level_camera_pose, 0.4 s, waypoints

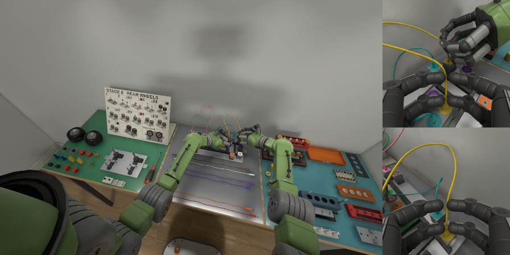R 291 691 566, -47 48 74, 85 0 53, 3, tips 18 -11 130, 18 9 130, -18 10 130, -18 -10 130. L 207 689 516, 79 47 39, 44 0 -90, 3, tips 18 10 130, 18 -9 130, -18 -9 130, -18 9 130. Base. Camera 1630, 0 75 66, 100 0 0
R573673392453548574585500553003t500500500i500500500m500500500r500500500 L552672379579547539544500410003t500500500i500500500m500500500r500500500 B500500500

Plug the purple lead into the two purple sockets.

R573669390453548574584500553012t500496501i500505501m500504501r500495501 L550669378579547539544500410012t500504500i500495501m500495501r500505501 B499500500
